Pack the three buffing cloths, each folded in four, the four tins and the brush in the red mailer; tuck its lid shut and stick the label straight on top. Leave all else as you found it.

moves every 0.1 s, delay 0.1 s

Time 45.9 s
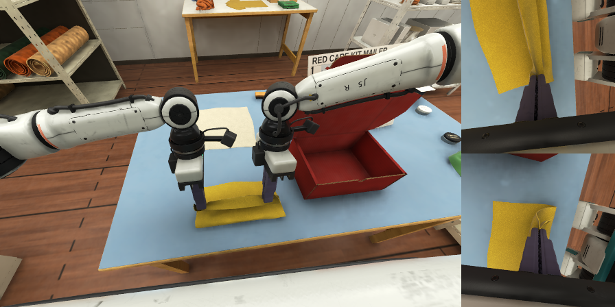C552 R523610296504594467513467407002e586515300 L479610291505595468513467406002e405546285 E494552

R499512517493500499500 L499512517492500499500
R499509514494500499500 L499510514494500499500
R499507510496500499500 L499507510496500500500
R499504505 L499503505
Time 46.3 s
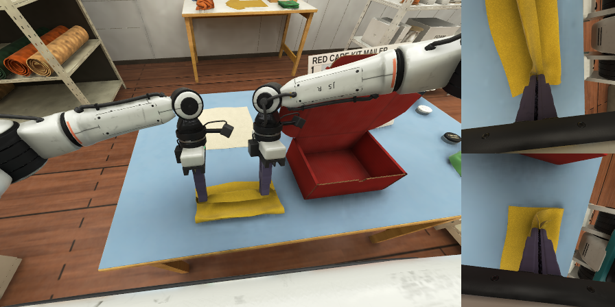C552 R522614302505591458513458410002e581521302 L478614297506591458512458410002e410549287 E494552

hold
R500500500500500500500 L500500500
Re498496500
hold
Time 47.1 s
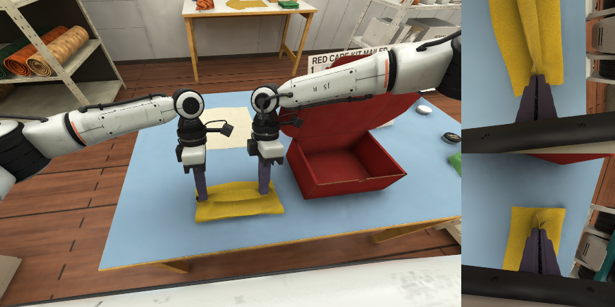C552 R522614302505591458513458410002e580520303 L478614297506591458512458410008e410549287 E494552

R501501500
R500502500 L501502500
R499502500
R499501501 L500501501
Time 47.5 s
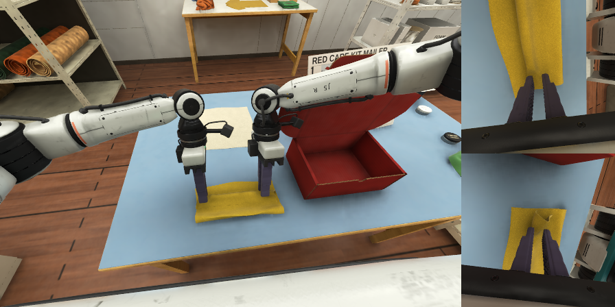C552 R522615302505591458513458410016e580521303 L478615297506591458513458410016e410549287 E494552

R499500503 L499500503
R499500504 L499500504
R500500505 L500500505
R500500503
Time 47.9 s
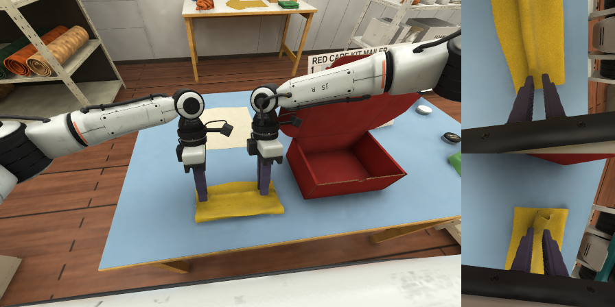C552 R522615304505591458513458410016e580521303 L478615298506591458512458410016e410549287 E494552

hold
hold
R501496493 L500496494
R502493486 L501493487
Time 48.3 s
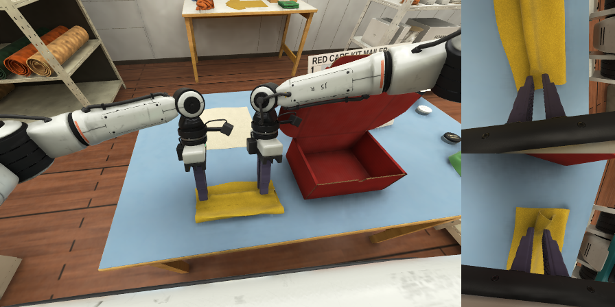C552 R522614303506591458513458410016e580520303 L478615298506591458512458410016e410549287 E494552

R503494482 L502494482
R503497480 L503497481
R503501481 L503501483
R502504484 L502503486
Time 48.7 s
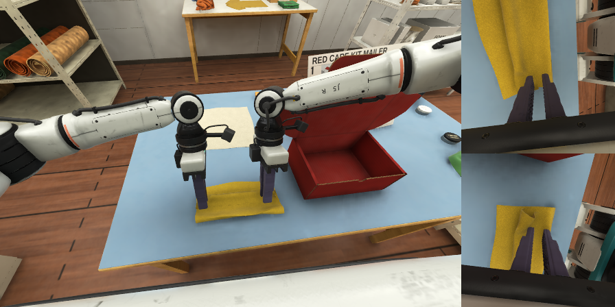C552 R524613294506591458513458410016e584519301 L479613290506591459513458410016e407549286 E494552

R501507491 L501507491
R500508497 L500509496
R500506501 L500507500
R500503503 L500503503
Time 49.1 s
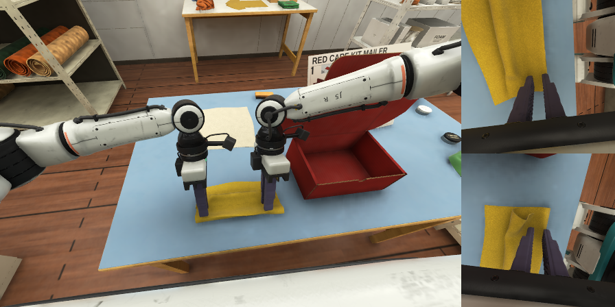C552 R524616292506591458513458410016e584520301 L479616288506591458513458410016e407551285 E494552

R499501506 L499500506
R498500509 L498500510
R498500512 L498500513
R499500514 L499500514
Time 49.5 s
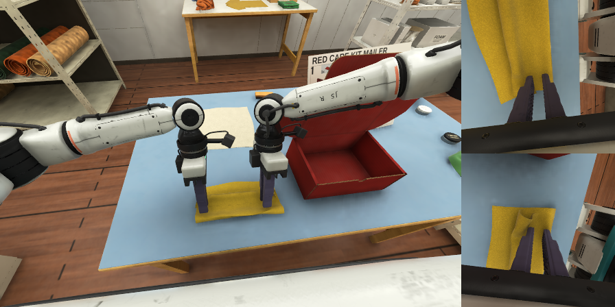C552 R523616296505591458513458410016e583521302 L479616292506591458512458410016e408551286 E494552

R498500513 L499500513e504495503
R498500512 L498500512
R499500509 L498500509
R499500506 L499500506
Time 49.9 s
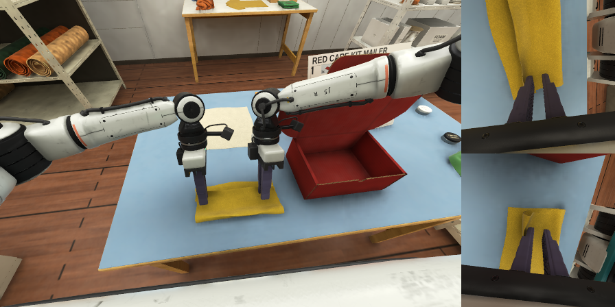C552 R523616301505591458513458410016e581522303 L478616297506591458512458410016e410550287 E494552

L500500503
R500500501
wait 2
R500500503501500500500 L500500503501500500500
R499500507502500500500 L499500506502500500500
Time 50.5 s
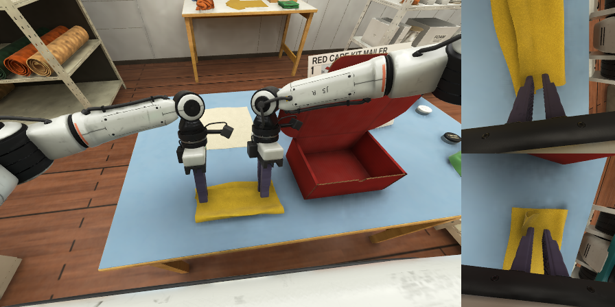C552 R522616302505591458513458410016e581522303 L478616298506591458512458410016e410549287 E494552

R498501510504500500500 L499501510504500500500
R497501512505500501500e497494500 L498501512505500501500
R498501513505500501500 L498500513505500501500
R498500513505500501500 L498500513505500501500
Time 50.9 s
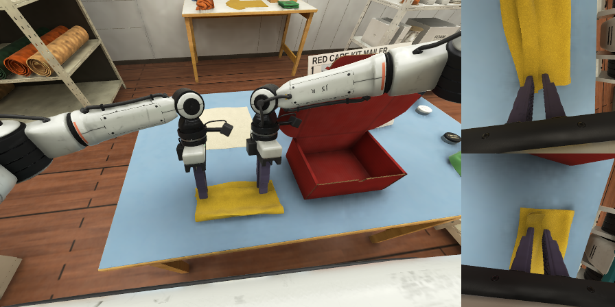C552 R522616307505593464513463408016e579520303 L477616302505593464513464408016e410548287 E494552

R498500514505500501500 L498501513505500501500
R498500514505500500500 L498500513505500500500
R498500511505500500500 L499500511504500500500
R499500508 L499500508503500500500
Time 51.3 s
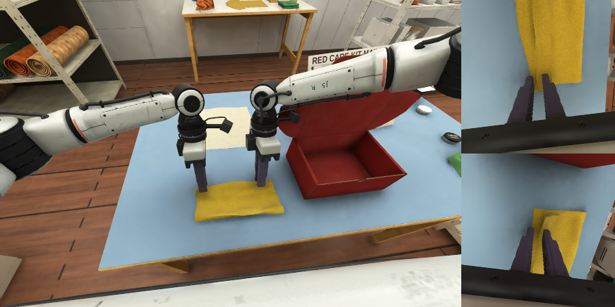C552 R521617312504595471513470405016e579519303 L476616308504596471513470405016e410547287 E494552

R500500504 L500500504
R500500501501500500500 L499500502
hold
R500500500
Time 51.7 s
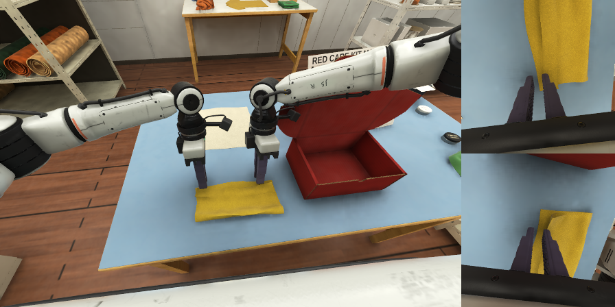C552 R520616314504596473513473405016e579519303 L476617309504596472513472405016e410547287 E494552

L500500500500499501500
R500498500500497501500 L500498499501497501500
R501496498501494502503 L500496498502494502503
R502494497502490503500 L500494498502490503500
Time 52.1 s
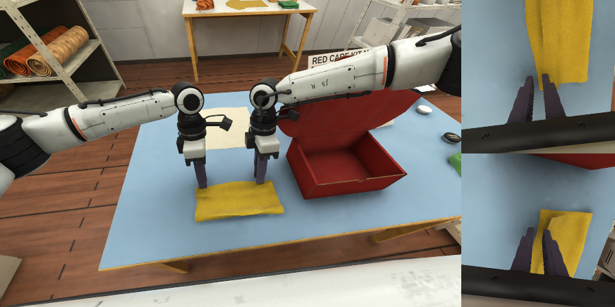C552 R521616314504596473516473405016e580519302 L476616309504596474516473405016e410546287 E494552

R502492496503486504500 L501492497502487504500
R502492496503484504500 L501491496502484504500
R502492495502483504500 L500492495502483504500e495493499
R501495495501484504500 L500495495502484504500e495493499
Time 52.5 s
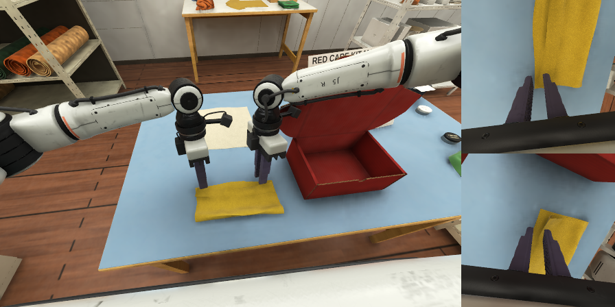C552 R521613312503598478538479410019e583516301 L476613308503597478538478410019e408544287 E494552

R501497495500485504500 L500498496501485504500
R502499495500485503500 L501500496499485503500
R502500495500485503503 L501500496499485503503
R501501495499484503500 L501500495499484503500
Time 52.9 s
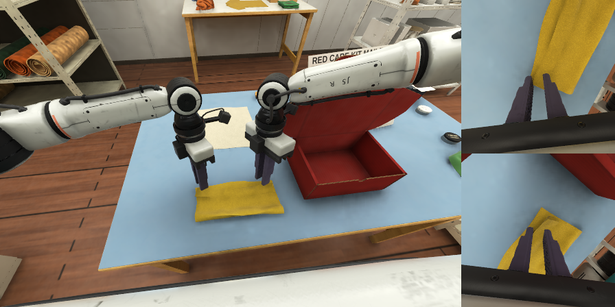C552 R522611310503598480559482421019e586517300 L477612306503598479559482421019e407543287 E494552

R501501495499484503500e503499499 L501500495500484503500
R501501495499483504500 L501501495500483504500
R501500495499483504500 L500501495499483504500
R502501494499483504500 L501501496499483503500
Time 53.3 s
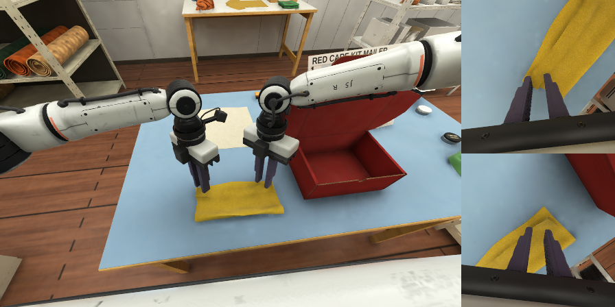C552 R523612308503598479578485439022e587518300 L477612304503598480578485439022e407543287 E494552

R502501495500482503500 L501501496499482503500
R501501495500482503500 L501501495499482504500
R501501495499483504500 L501500495499483504500
R501501495499484504500 L501501496500484504500e499497500
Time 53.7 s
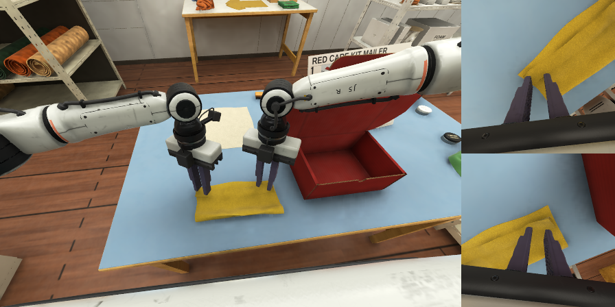C552 R523612305503598479592489462022e589519300 L477612302503598479592489462022e406544286 E494552

R501501495500484503500 L501501496500484503500e499497500
R501501495500484503500 L500501496499484503500e499498500
R501501495499485503500 L500501496499485503500
R502501496499487503500 L501500496500486503500
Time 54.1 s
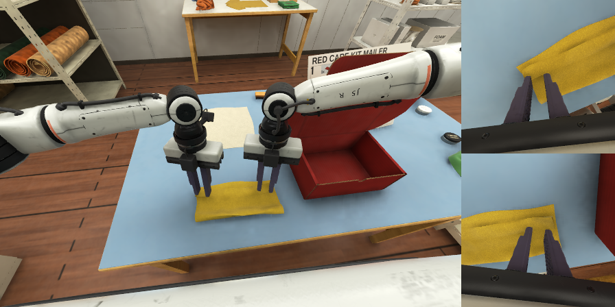C552 R524613303503598480599494486022e590520299 L478613300503598479599494486022e406543286 E494552

R501500497500488503500 L501500497500487503500
R501500497500489502500e499498500 L501501497499489502500
R501501497500490502500 L501501497499491502500
R500501498500491502500 L500501498500492502500
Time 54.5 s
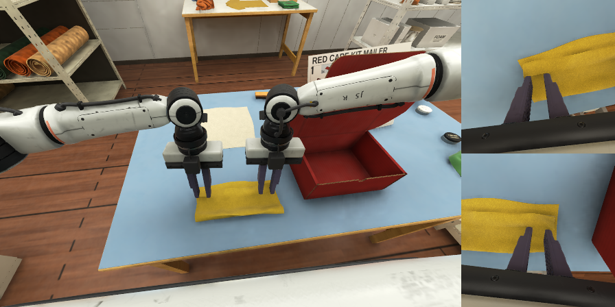C552 R524613302503598480600498504022e591520299 L478613299503598479600498504022e406543286 E494552

R500500498500493501500 L500500498500493501500
R500500498499496501500 L500500499500495501500
R500501499499498501500 L500501499
R501505500500499500500 L501505500500499500500
